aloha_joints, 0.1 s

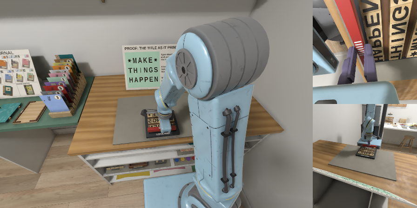R joints -34 16 -20 135 7 35 81, 384 101 74, 0 5 -100, 100 0 0, 15. Torso joints 432. Camera 20 175 620, 68 -8 -72, -12 -99 0
[-0.585, 0.272, -0.354, 2.356, 0.115, 0.619, 1.420, 0.21, 0.432]

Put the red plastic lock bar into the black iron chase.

[-0.580, 0.277, -0.351, 2.356, 0.120, 0.614, 1.413, 0.00, 0.432]
